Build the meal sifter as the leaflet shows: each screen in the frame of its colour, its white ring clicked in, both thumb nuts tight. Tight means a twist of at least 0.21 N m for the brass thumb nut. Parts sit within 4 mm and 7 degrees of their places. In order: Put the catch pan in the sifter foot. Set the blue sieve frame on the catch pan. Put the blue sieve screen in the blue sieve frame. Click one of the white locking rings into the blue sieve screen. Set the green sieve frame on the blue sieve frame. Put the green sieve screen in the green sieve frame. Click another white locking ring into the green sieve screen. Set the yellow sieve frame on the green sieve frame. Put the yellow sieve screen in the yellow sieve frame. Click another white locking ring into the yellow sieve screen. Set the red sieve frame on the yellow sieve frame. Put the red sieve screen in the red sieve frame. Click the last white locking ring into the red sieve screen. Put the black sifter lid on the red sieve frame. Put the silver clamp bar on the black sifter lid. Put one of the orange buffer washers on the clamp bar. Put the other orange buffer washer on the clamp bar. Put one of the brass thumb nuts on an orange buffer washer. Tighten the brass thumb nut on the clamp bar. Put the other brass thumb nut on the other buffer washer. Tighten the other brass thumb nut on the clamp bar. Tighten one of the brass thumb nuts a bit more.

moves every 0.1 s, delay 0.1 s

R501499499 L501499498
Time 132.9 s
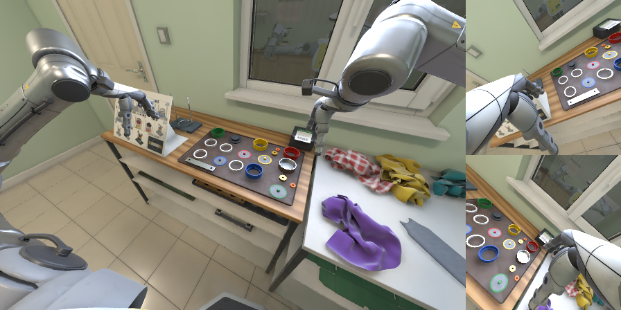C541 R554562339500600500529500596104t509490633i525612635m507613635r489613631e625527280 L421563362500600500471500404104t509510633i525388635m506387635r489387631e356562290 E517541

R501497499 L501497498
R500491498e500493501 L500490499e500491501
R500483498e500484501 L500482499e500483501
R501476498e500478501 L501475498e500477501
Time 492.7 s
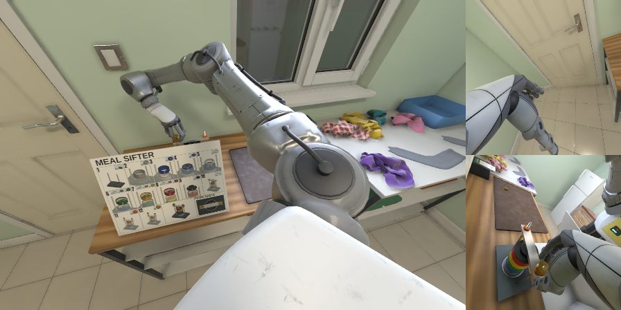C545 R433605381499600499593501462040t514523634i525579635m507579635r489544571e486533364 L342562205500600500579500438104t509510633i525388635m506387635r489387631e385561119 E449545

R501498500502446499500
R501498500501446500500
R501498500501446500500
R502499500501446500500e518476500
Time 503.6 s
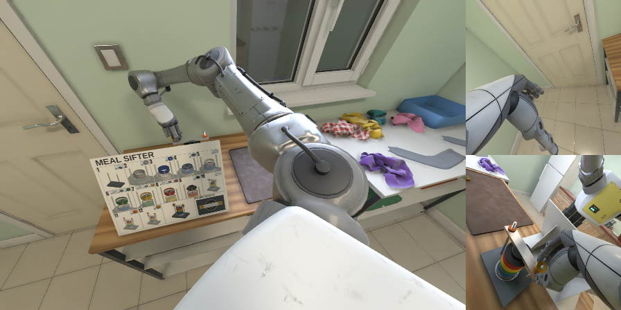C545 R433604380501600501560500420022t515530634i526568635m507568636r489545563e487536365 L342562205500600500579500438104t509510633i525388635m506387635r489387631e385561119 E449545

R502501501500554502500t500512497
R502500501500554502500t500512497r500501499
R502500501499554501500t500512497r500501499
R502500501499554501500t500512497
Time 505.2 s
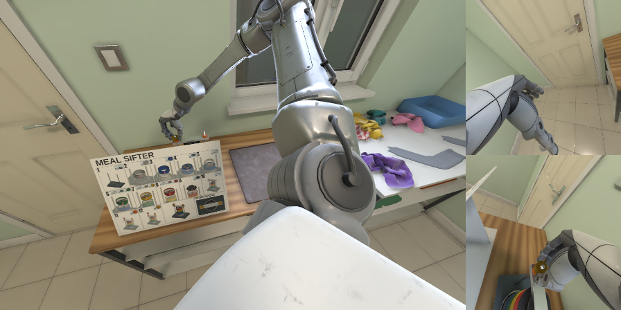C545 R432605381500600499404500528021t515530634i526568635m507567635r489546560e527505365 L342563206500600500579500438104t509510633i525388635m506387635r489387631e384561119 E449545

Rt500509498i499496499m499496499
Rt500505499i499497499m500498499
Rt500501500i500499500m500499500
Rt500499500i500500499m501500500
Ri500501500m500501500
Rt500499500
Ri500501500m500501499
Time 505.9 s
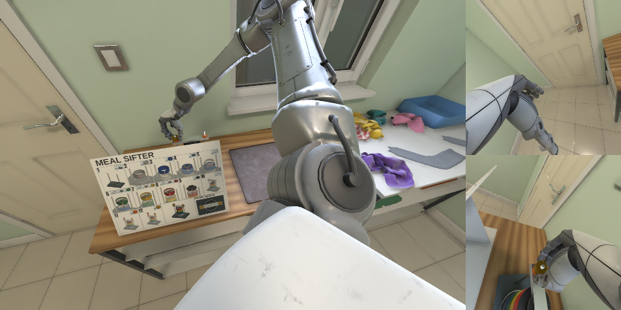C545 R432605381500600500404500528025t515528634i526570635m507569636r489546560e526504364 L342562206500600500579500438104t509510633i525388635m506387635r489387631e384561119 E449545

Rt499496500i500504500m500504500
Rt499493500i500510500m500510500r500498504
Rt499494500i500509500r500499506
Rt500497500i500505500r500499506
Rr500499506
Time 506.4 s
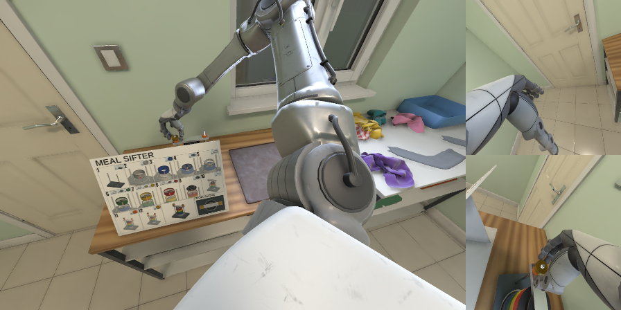C545 R432605381500600500404500528039t514523634i526578635m507577635r489545563e526504364 L342562206500600500579500438104t509510633i525388635m506387635r489387631e384561119 E449545

Rr500499505
R500500499500494500500r500499504
R500500499500480500500
R502500500500467500500r500500501
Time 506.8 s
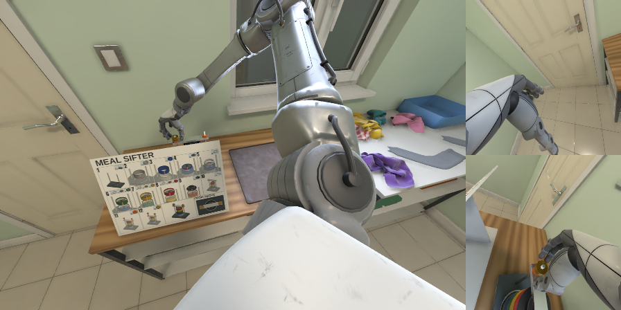C545 R432605380501600500403501525041t514522634i526579635m507579635r489544570e527506365 L342562206500600500579500438104t509510633i525388635m506387635r489387631e384561119 E449545

R504499502500459501500
R503499501499456501500
R501499500499454501500
R500499499499453501500
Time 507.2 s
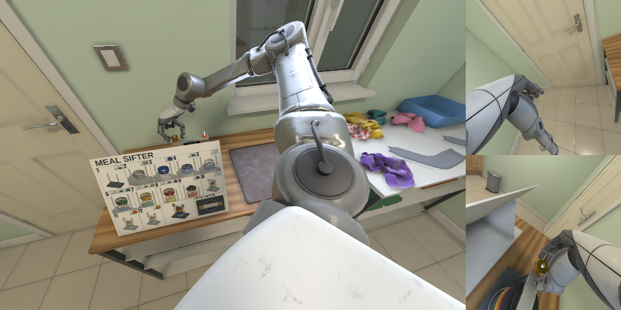C545 R433605380501600501404501471041t514522634i526579635m507579635r489544571e533525371 L342562205500600500579500438104t509510633i525388635m506387635r489387631e384561119 E449545

R500499499499454501500e462519504
R500499499499456500500
R500499499500471500500
R500499499500488500500
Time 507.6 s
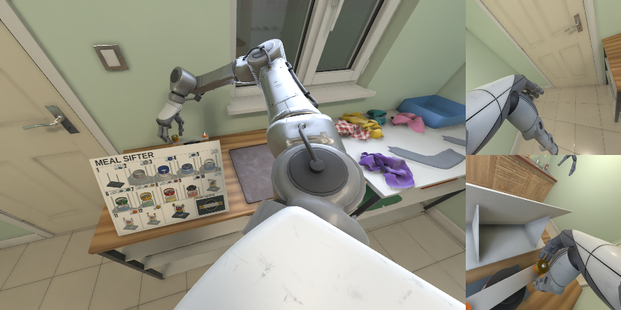C545 R433605381500600500443500418041t514522634i526579635m507579635r489544571e521533373 L342562205500600500579500438104t509510633i525388635m506387635r489387631e384561119 E449545

hold
hold
hold
hold
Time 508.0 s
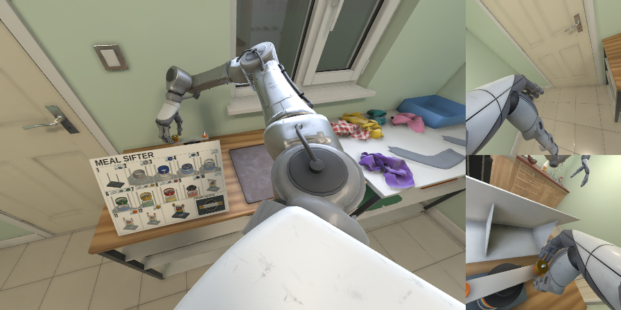C545 R433605380499600500452500412041t514522634i526579635m507579635r489544571e518534373 L342562205500600500579500438104t509510633i525388635m506387635r489387631e384561119 E449545

hold
R500500499
hold
hold
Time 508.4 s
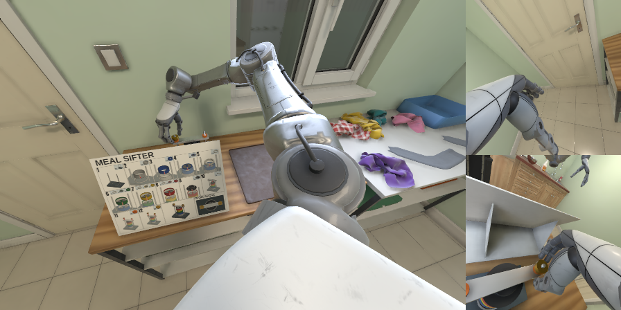C545 R432605380500600500452500412041t514522634i526579635m507579635r489544571e518534373 L342562205500600500579500438104t509510633i525388635m506387635r489387631e384561119 E449545

hold
R501495500
R501489499
R501481499
R505475500500499500500i499501500
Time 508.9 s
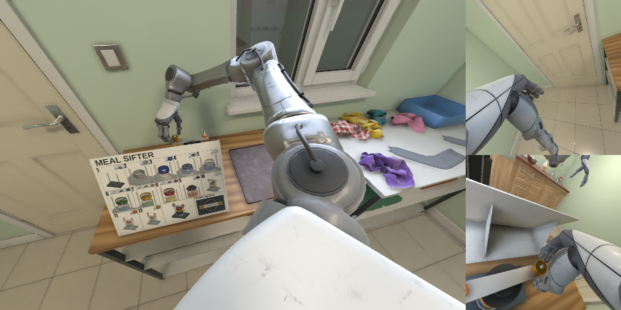C545 R432603380500600500452500412041t514522634i526579635m507579635r489544571e518534373 L342562205500600500579500438104t509510633i525388635m506387635r489387631e384561119 E449545

R522472504500494500500
R540473508500489500500
R551477511500487500500
R555482512500486499500
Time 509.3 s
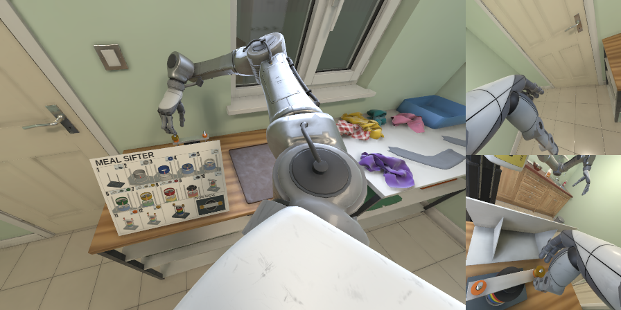C545 R441593382499600500459500409041t514522634i525580635m507579635r489544571e524529372 L342562205500600500579500438104t509510633i525388635m506387635r489387631e385561119 E449545

R556490512500484499500e524492497
R556497512499484499500
R556505512499484499500
R556511512500484499500
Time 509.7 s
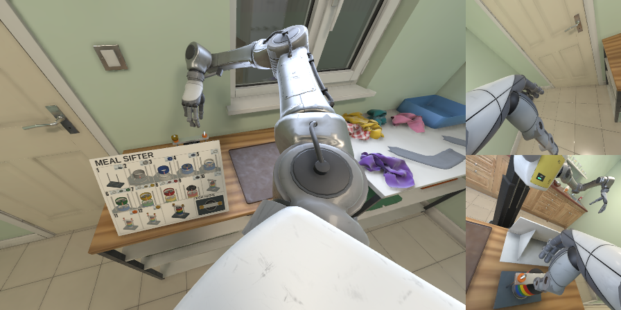C545 R463588387499600500480500402041t514522634i525580635m507579635r489544571e537525371 L342562205500600500579500438104t509510633i525388635m506387635r489387631e384561119 E449545

R556513512500484499500
R556514511500485499500
R555514511500485499500
R555514511500484499500
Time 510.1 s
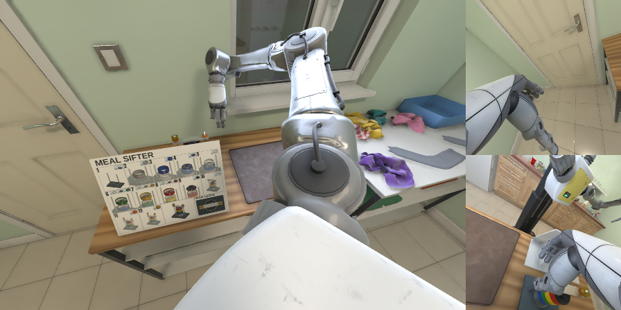C545 R486593393499600500503500400041t514522634i525580635m507579635r489544571e548526369 L342562205500600500579500438104t509510633i525388635m506387635r489387631e384561119 E449545

R555514511500484499500
R556515511500484498500
R556514511500484498500
R556514511500485499500
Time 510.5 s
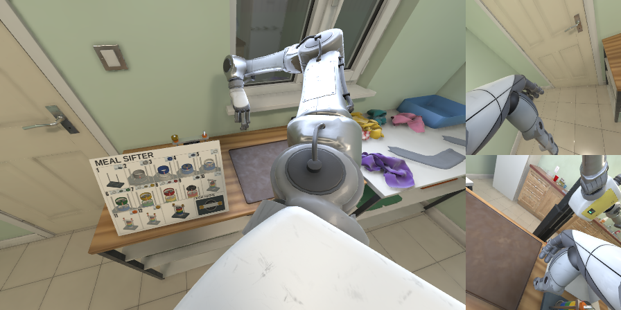C545 R509599398499600500525500403041t514522634i525580635m507579635r489544571e557527366 L342562206500600500579500438104t509510633i525388635m506387635r489387631e384561119 E449545

R556514511500485499500e515497493
R556514511500484499500
R554513511501484499500
R555514511501485499500
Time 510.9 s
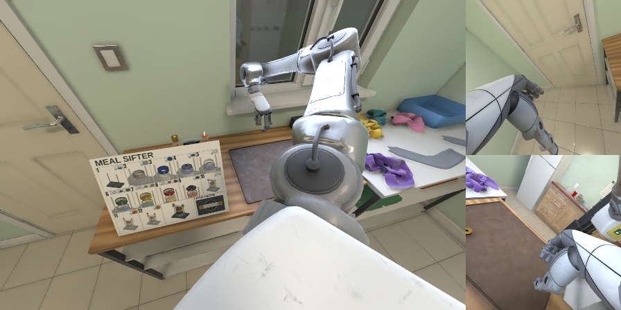C545 R532606403499600499546500411041t514522634i525580635m507579635r489544571e565526363 L341562206500600500579500438104t509510633i525388635m506387635r489387631e384561119 E449545

R556514512500484499500
R556514511500484500500
R555514511501484500500
R556513511501485499500
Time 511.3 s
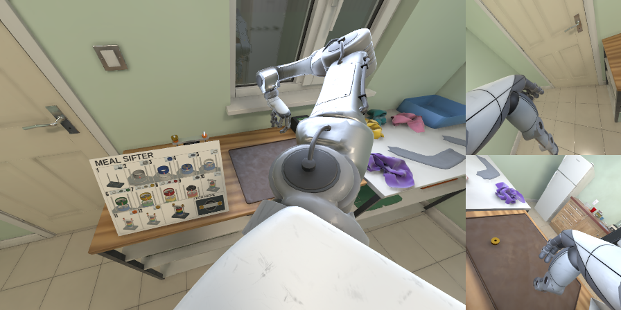C545 R555612408499600499565500424041t514522634i525580635m507579635r489544571e571526359 L341562206500600500579500438104t509510633i525388635m506387635r489387631e384561119 E449545

R555514511501484499500
R554516511501484499500
R551522510501483499500
R546529508501482499500
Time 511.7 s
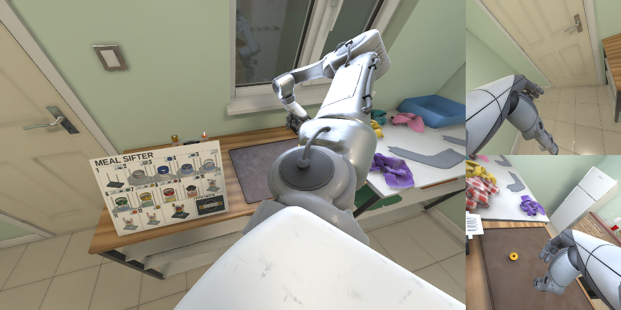C545 R578618414499600499581500441041t514522634i525580635m507579635r489544571e576527357 L341562206500600500579500438104t509510633i525388635m506387635r489387631e384561119 E449545

R535534506501483500500
R523534504501486500500
R513529502501489499500
R507522500501492499500
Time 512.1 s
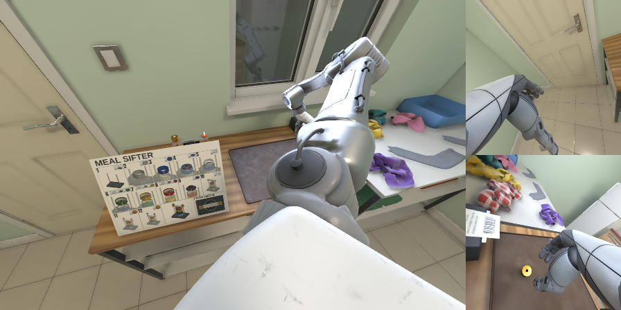C545 R592632417499600499592500461041t514522634i525580635m507579635r489544571e576531358 L341562206500600500579500438104t509510633i525388635m506387635r489387631e383561119 E449545

R503513499
R501505499501498500500
R501501499
hold
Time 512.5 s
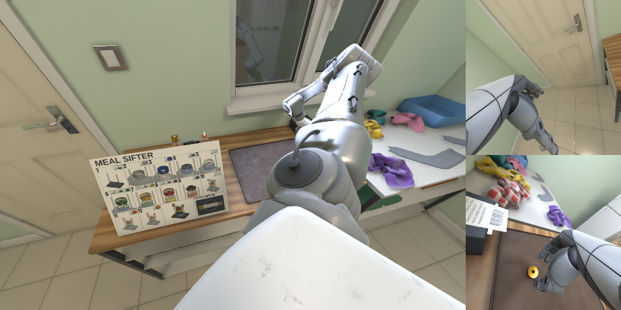C545 R594639417500600499595500468041t514522634i525580635m507579635r489544571e575533359 L341562206500600500579500438104t509510633i525388635m506387635r489387631e384561119 E449545

hold
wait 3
R500498498
hold
hold
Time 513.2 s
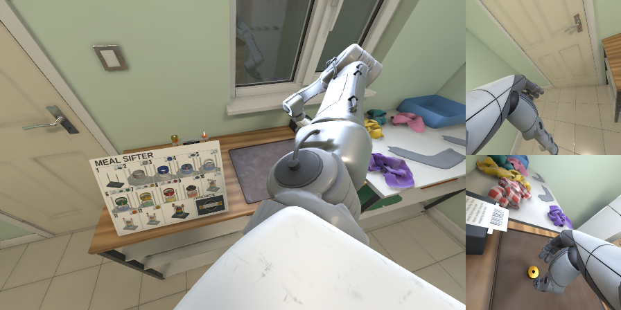C545 R594639417500600500595500468041t514522634i525580635m507579635r489544571e575533359 L341562206500600500579500438104t509510633i525388635m506387635r489387631e384561119 E449545

R500499499
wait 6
R502510499e493506505
R504521499e489513509
R502523500
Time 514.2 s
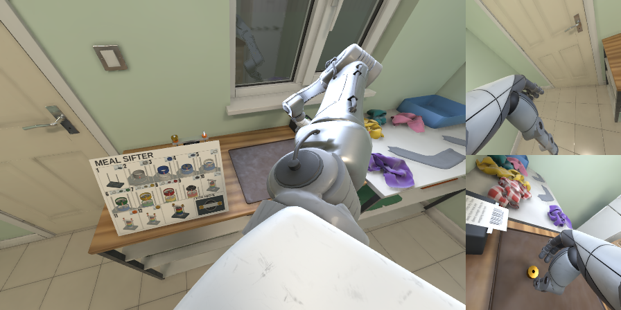C545 R595640417500600500595500468041t514522634i525580635m507579635r489544571e574534360 L341562206500600500579500438104t509510633i525388635m506387635r489387631e384561119 E449545

R502519499
R500512499
R500505498
R500501499
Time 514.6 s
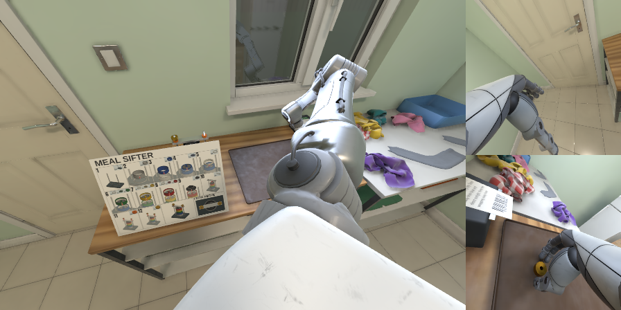C545 R595649417500600499595500468041t514522634i525580635m507579635r489544571e570539362 L341562206500600500579500438104t509510633i525388635m506387635r489387631e384561119 E449545

hold
R500499499
Rt500501500i500499500m500498500
Rt501505500i500496500m500495500
Rm500495500
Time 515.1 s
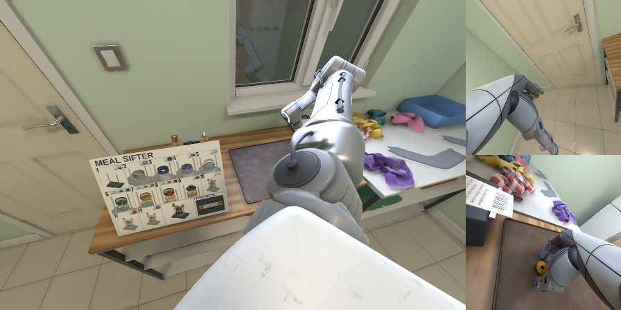C545 R595650417500600500595500468041t514522634i525580635m507579635r489544571e570540363 L341562206500600500579500438104t509510633i525388635m506387635r489387631e384561119 E449545

Ri500496500m500495500
Rt501503500i500496500m500495500
Rt500503500i501496500m500495500
Rt501503500i500496500m500495500
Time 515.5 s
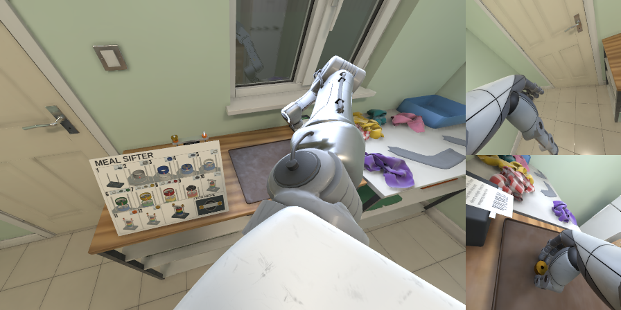C545 R595650417500600500595500468031t515527634i525575635m507573635r489544571e570540363 L341562206500600500579500438104t509510633i525388635m506387635r489387631e384561119 E449545

Rt501503500i500496500m500494500
Rt500499500i500495500m500499500
Ri500495500
Ri500495500
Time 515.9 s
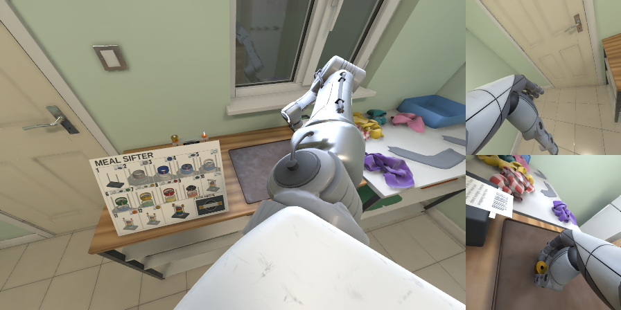C545 R595650417500600500595500468025t515529634i525570635m507569636r489544571e570540363 L341562206500600500579500438104t509510633i525388635m506387635r489387631e384561119 E449545

Rt500505500i500499500m499496499
R500498499t501512498i499497499m499493498r500500498
R500494499t502517496i499495498m499491497r500500497
R500490499t501513496i499495498m500494497r500500497
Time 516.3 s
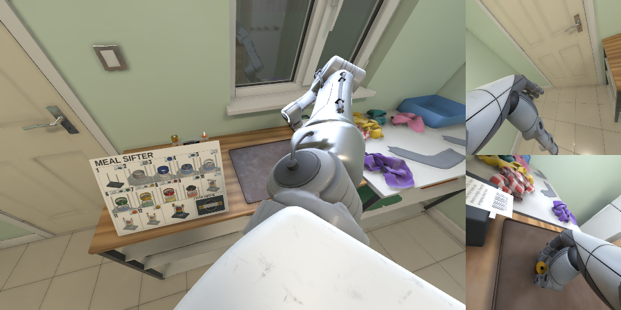C545 R595650417500600500595500468023t515529635i526568636m507568636r489544571e570540363 L341562206500600500579500438104t509510633i525388635m506387635r489387631e384561119 E449545

R500483499t501513497i499493498m500492498r500500497
R501478498t501512497m500492497r500500497
R501478498t501514497i499492498r500500497
R500482499t501517496m500491497r500501497
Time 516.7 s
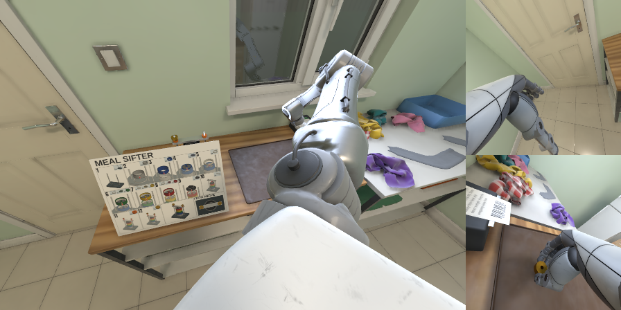C545 R595644417500600500595500468022t515530634i525568635m507567636r489544567e573536361 L341562206500600500579500438104t509510633i525388635m506387635r489387631e384561119 E449545

R499489499t501519495i499491497m500491496r500501497
R500495499t501519495r500501497
Rt501518495r500501497
R501498499t501518494
